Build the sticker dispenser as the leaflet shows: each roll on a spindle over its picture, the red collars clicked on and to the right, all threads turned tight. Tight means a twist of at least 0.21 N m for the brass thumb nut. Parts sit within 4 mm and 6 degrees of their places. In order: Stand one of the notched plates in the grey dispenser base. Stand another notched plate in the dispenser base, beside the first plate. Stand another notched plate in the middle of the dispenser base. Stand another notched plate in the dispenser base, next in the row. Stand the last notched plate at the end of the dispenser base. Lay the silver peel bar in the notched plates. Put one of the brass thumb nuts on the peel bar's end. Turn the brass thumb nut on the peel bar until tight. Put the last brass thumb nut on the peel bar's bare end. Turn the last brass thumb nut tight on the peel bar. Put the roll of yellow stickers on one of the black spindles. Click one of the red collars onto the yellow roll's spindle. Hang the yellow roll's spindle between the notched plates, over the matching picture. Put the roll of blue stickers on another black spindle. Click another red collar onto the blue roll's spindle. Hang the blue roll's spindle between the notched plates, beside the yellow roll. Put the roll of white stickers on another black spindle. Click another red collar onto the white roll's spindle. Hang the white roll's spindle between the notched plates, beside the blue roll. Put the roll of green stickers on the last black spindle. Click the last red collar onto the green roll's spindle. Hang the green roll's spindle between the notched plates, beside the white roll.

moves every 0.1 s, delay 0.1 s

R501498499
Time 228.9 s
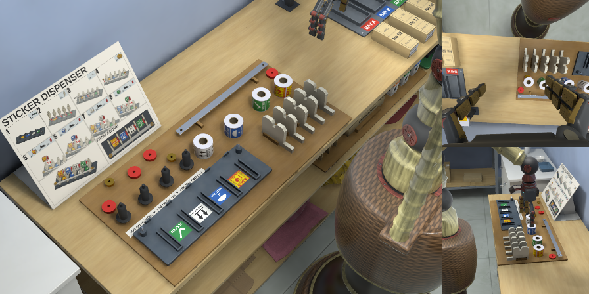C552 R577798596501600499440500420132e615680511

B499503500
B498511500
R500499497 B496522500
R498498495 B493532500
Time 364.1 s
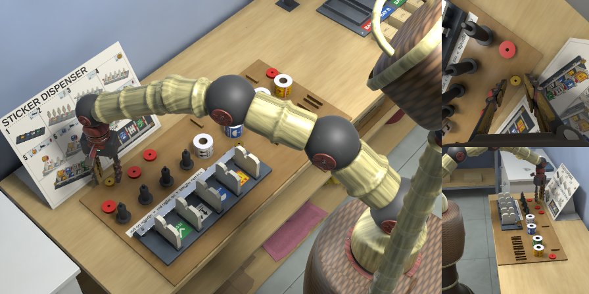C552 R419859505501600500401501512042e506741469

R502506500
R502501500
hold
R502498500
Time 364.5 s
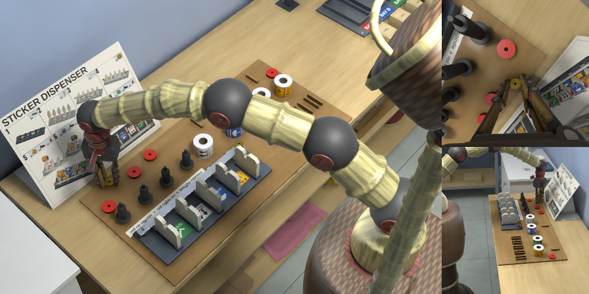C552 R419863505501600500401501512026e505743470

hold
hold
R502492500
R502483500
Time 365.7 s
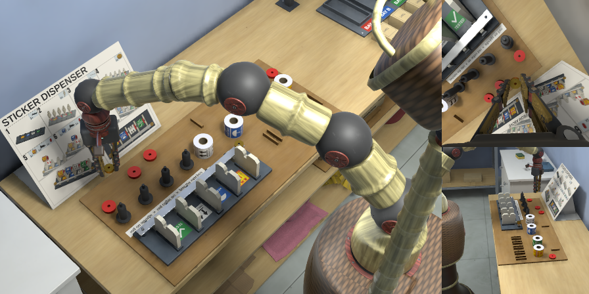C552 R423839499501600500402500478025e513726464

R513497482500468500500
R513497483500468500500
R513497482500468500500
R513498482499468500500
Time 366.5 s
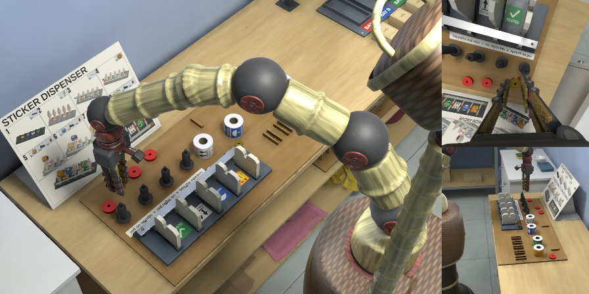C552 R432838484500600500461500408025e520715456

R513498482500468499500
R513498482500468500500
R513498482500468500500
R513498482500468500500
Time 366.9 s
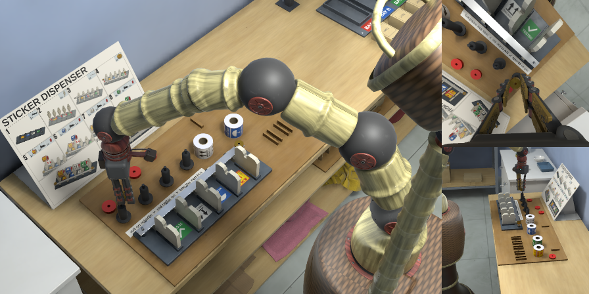C552 R437838476501600500508500400025e523711452

R513498482499468500500
R513499482499468499500
R513502482500469500500
R513508483500470500500
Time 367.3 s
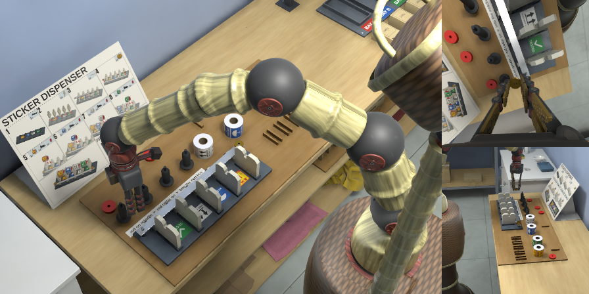C552 R442838468501600499553499415025e526708449

R510515486500476500500
R507521490499483500500
R504521496499491500500
R502514500
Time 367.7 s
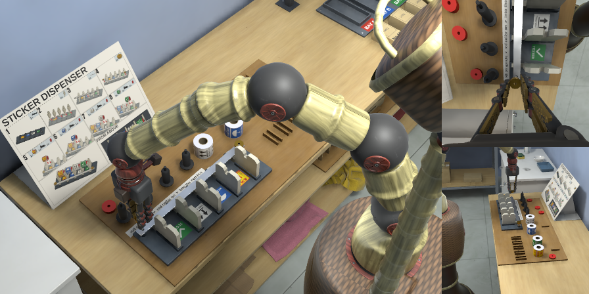C552 R446845462502600499579498439025e526709446

R502506501
hold
hold
hold
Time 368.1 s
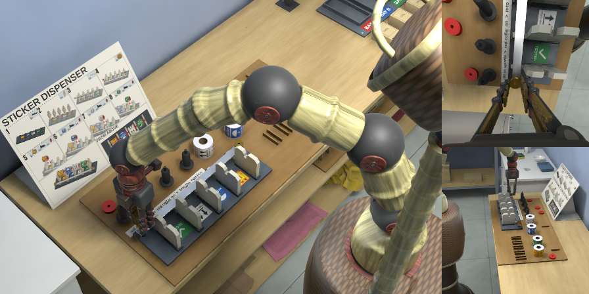C552 R446850462501600499581498441025e525711447

R501498500
hold
R501498500
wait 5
R501499500501499501500
R502500499
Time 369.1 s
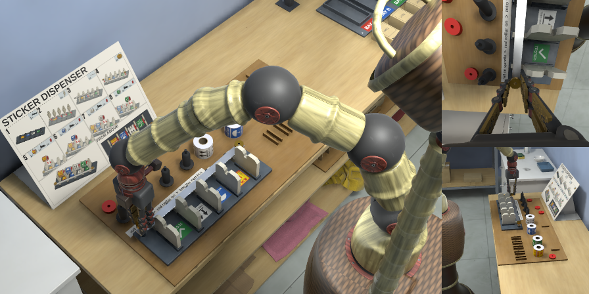C552 R446850462501600499581498441025e524711447

R502501499
R502501499
R501501500
R501501500
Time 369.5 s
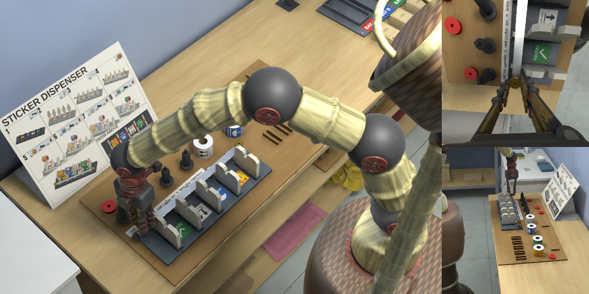C552 R446851461501600500581499442025e524711446

R502502500
R502502500
R501503500
R501502500
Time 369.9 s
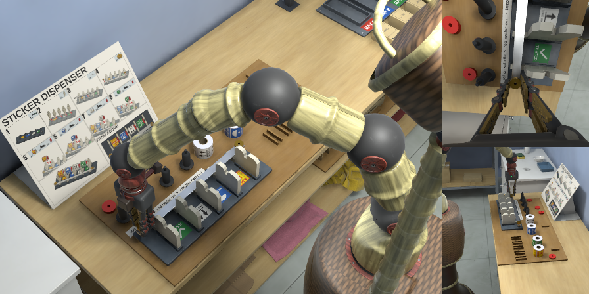C552 R447852461501600500581499442025e524712446

R501501500
R501498500
hold
hold
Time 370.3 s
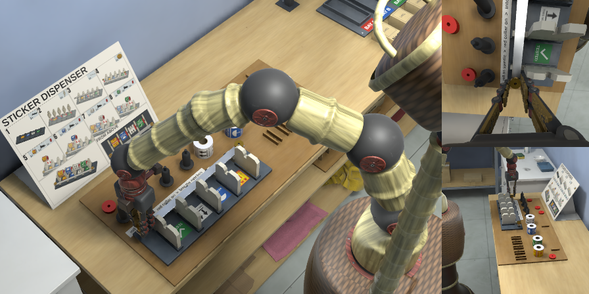C552 R447853462501600500581499442025e523713446

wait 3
R501498500500507500505
R501499500500516500500
R501499500500529501500
R501499500500541500500
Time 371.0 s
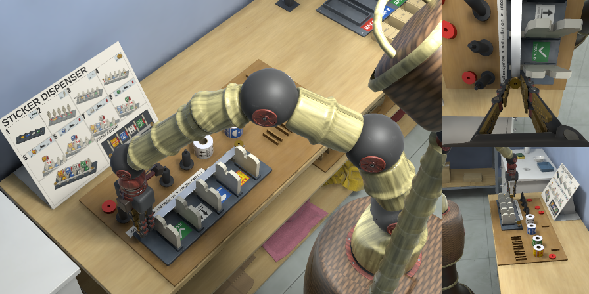C552 R447853462501600500574499433025e523713446

R501499500500548500500
R501499500500549500500
R501499500500549500500
R501499500500549501500
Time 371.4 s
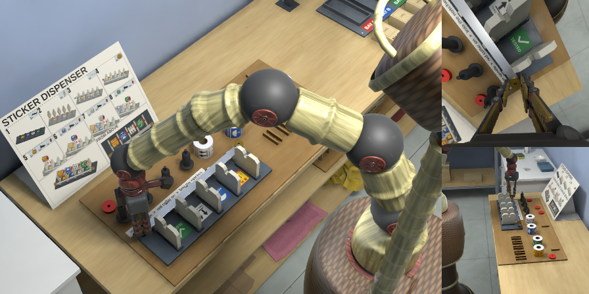C552 R446853462501600500519500402025e523713446

R501499500500549501500
R501499500500549500510
R501499499500549500508
R501499499500542500500
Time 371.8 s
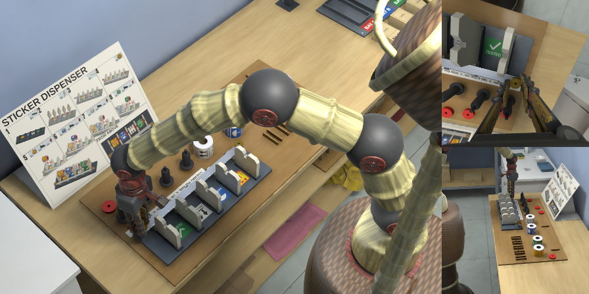C552 R446853462501600500449501414025e523713446

R501499499500508500500
R502498500500470501500
R502497501500451501500
R502497501500448500500
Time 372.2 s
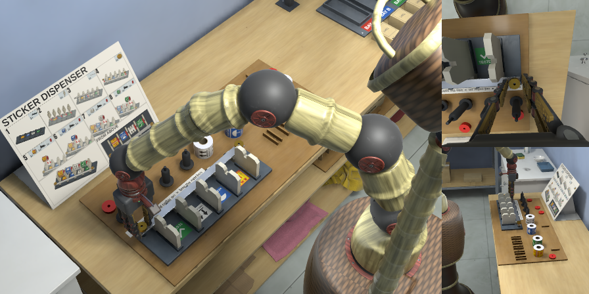C552 R446853461501600500438501422033e523713446

R501498500500448500500
R501499500500447500500
R501498500500447500500
R502498500500448500488
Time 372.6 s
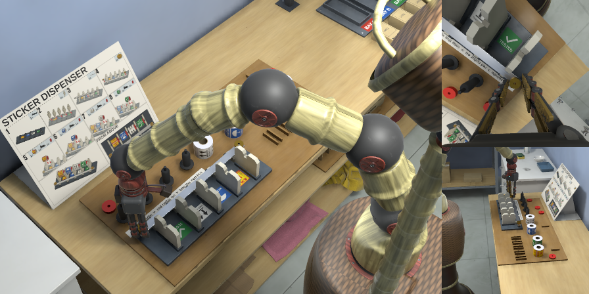C552 R446853461501600500510500400033e523713446

R502498500500448501500
R502498500500455501500
R501498501500491500500
R501498501500529500500
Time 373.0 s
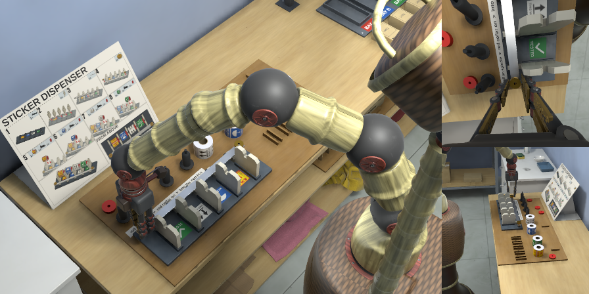C552 R446853461500600500574500432027e523713446

R501499500500548500500
R502499500500552500500
R502498500500553500495
R502498500500553500500
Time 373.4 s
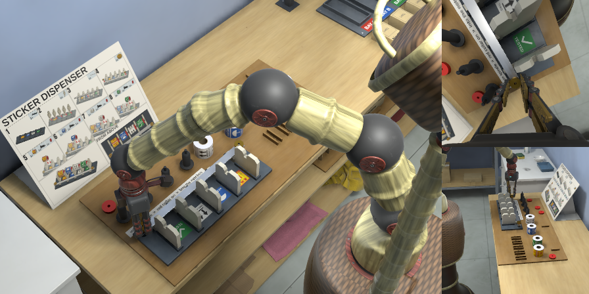C552 R446853461501600500527500404025e523713446

R502498500500552500500
R502498499500552500510
R502498499499552500508
R502498499499545500500
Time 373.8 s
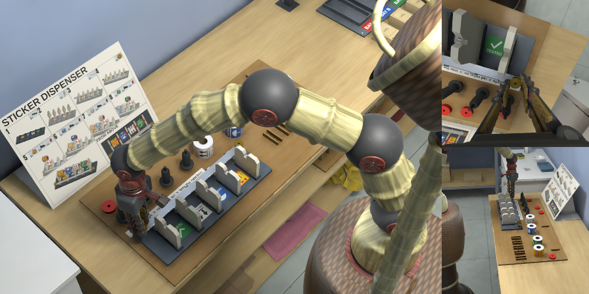C552 R446853462501600500452501412025e523713446

R502498499500510500500
R501498500500471500500
R501498500500452500500
R501499501500448500500
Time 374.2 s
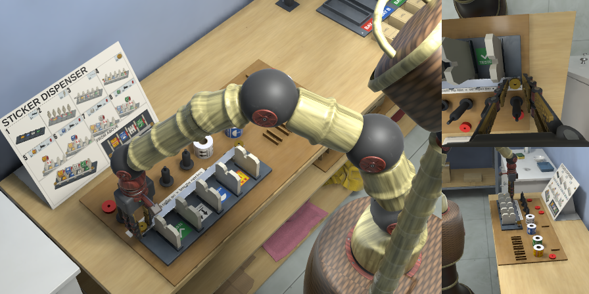C552 R447853461501600500438501422033e523713446

R501498501500447501500
R501498500500448501500
R501498500500448500500
R502498500500448500488
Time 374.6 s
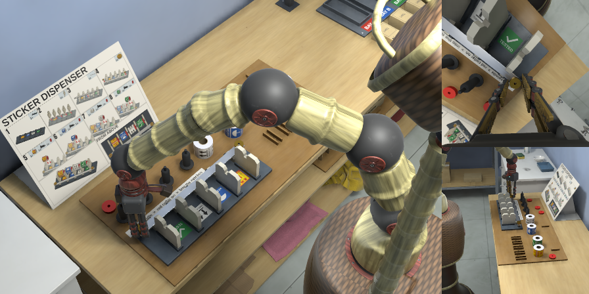C552 R446853461500600500509500400033e523713446

R501498500500448500500
R501498500500451500500
R501498500500469500500
R501498500500488501500
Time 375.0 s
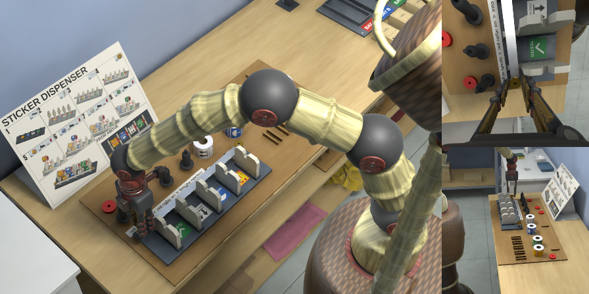C552 R446853461501600500575499434028e523713446

hold
hold
R501498501500501500495
hold
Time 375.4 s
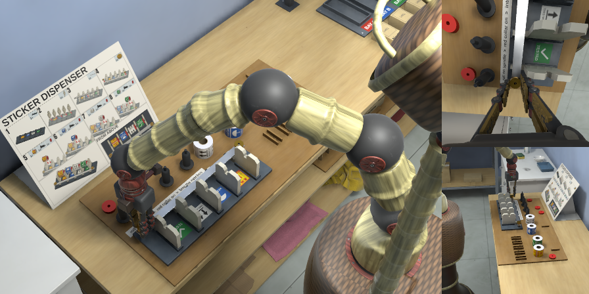C552 R446853461501600500581499442025e523713446

hold
R502498500500521500500
R502498500500543500500
R502498500500552500500
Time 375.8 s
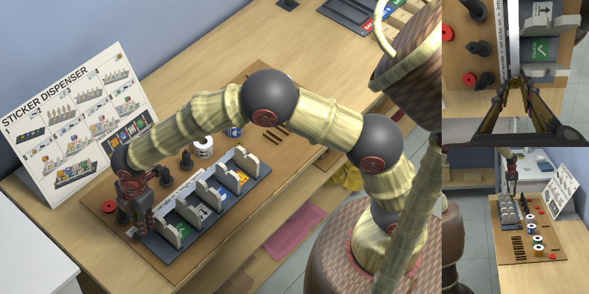C552 R446853461501600500568499426025e523713446

R502498500500552500500
R502498500500552500500
R502498500500552500500
R502498500500552500500
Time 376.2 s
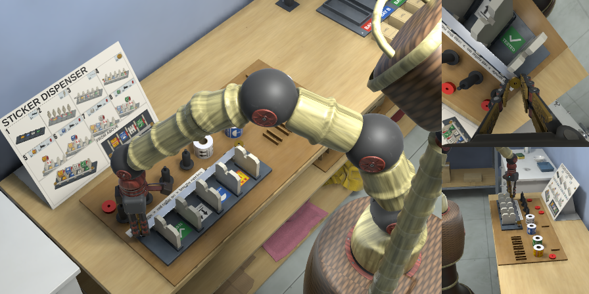C552 R446853462501600500497500400025e523713446

R502498499500552500510
R502498499499552500508
R502498499499545500500
R502498499500510500500
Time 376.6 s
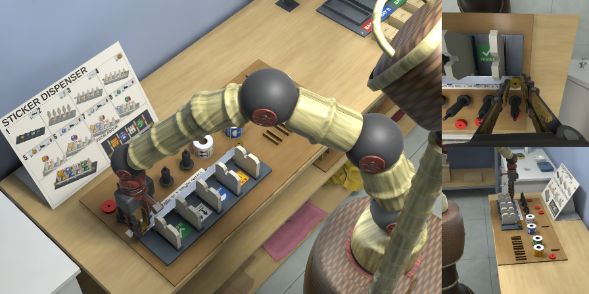C552 R446853462501600500430500429025e523713446

R501498499500471500500
R501498500500452500500
R501498501500448500500
R501498501500448500500
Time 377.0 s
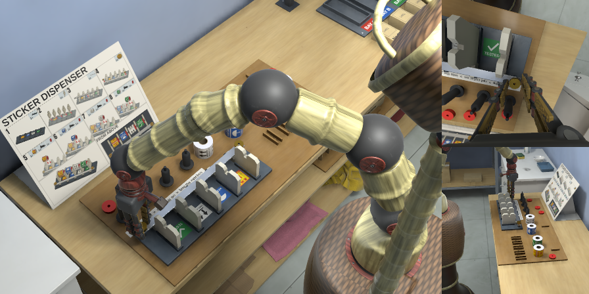C552 R446853461501600500462500407033e523713446

R501498500500448500500
R502498500500447500500
R502498500500447501488
R501498500500448501500
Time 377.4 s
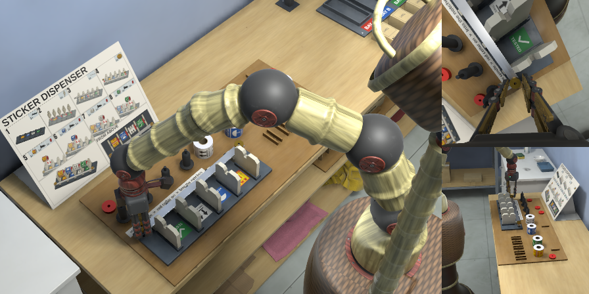C552 R446853461501600500538499407033e523713446

R501498500500455500500
R501498500500490500500
R501498500500529500500
R502498500500549500500
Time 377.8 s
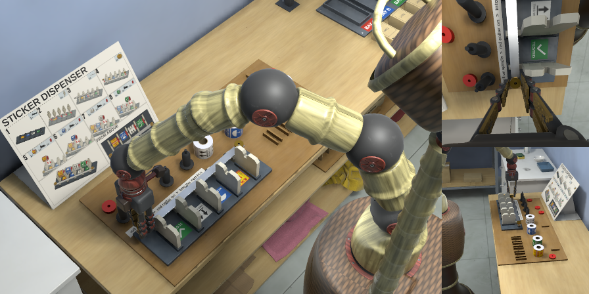C552 R446853461501600500567499426026e523713446

R502498500500552500500
R502498500500552500500
R502498500500553500495
R502498500500553500500
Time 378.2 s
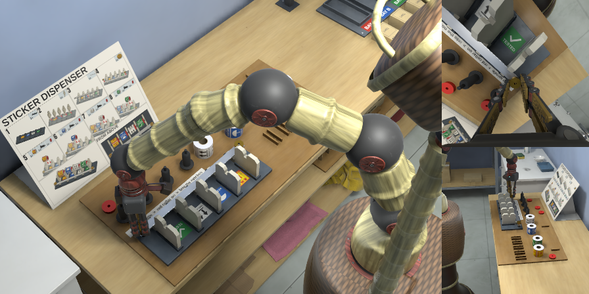C552 R446853462501600500498500400025e523713446

R502498499500552500510
R502498499500552500508
R502498499499545500500
R502498499500510500500
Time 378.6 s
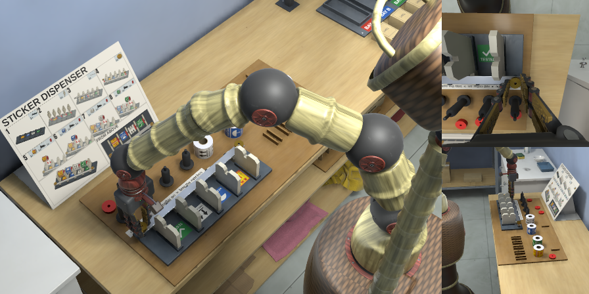C552 R446853462501600500429501429026e523713446

R501498499500471500500
R501498500500451500500
R501498501500448500500
R501498501500448500500
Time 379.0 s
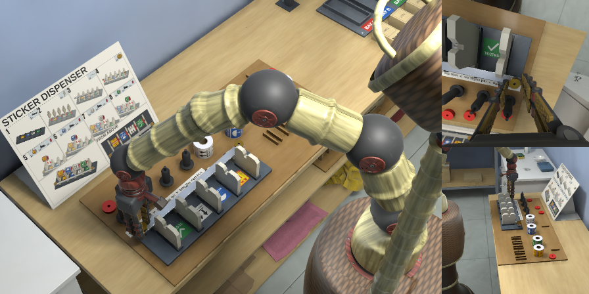C552 R446853461501600500463500407033e523713446

R502498500500448500500
R502498500500448501500
R501498500500448501487
R501498500500447500500
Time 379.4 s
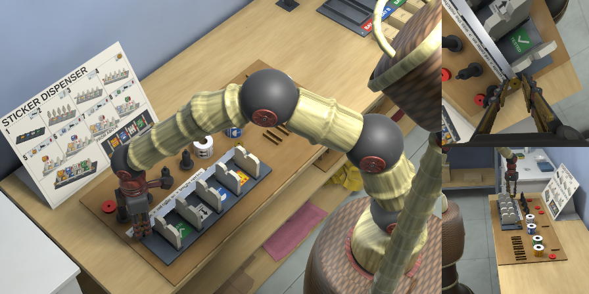C552 R446853461501600500537500407033e523713446

R501499500500454500500
R501498500500490500500
R502498501500529500500
R502498500500549500500
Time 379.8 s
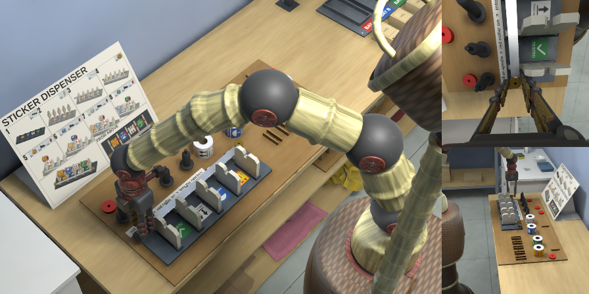C552 R446853461501600500567499426030e523713446

R502498500500553500500
R502498500500552500500
R502498500500552500500
R502498499500552500500
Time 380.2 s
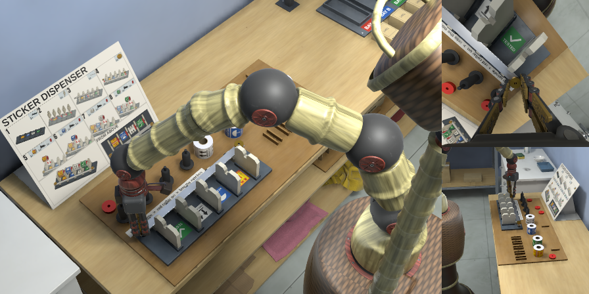C552 R446853462501600500498500400025e523713446

R502498499500552500510
R502498499500553500508
R502498499500546500500
R501498499500510500500
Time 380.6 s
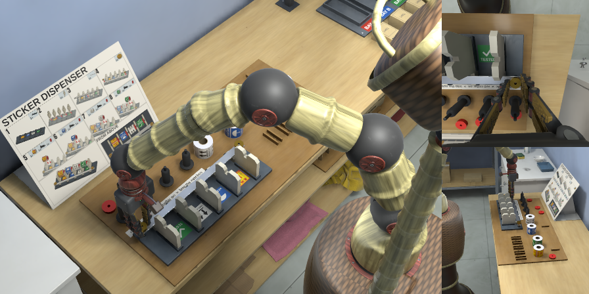C552 R446853462501600500429501429028e523713446

R501498500500471500500
R501498500500451500500
R502498501500447500500
R502498500500447500500
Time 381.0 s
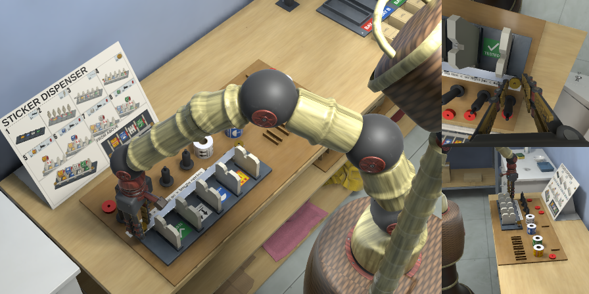C552 R446853461501600500462501407033e523713446

R501498500500448500500
R501498500500448500500
R501498500500448500488
R501498500500448500500
